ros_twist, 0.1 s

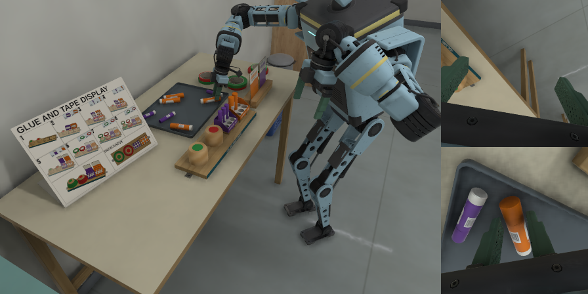R 504 -247 35, 23 -2 -97, 6 100 -1, 30. L 394 341 306, 20 1 -98, 0 100 1, 110. Base. Camera 893 1046 833, -23 -74 -64, -95 32 -3

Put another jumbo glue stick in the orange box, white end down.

right_twist: {linear: {x: -0.001, y: 0.000, z: -0.037}, angular: {x: 0.00, y: 0.00, z: 0.00}}
right_gripper: {position: 0.030}
left_twist: {linear: {x: 0.000, y: 0.000, z: 0.000}, angular: {x: 0.00, y: 0.00, z: 0.00}}
left_gripper: {position: 0.110}
cmd_vel: {linear: {x: 0.000, y: 0.000}, angular: {z: 0.00}}
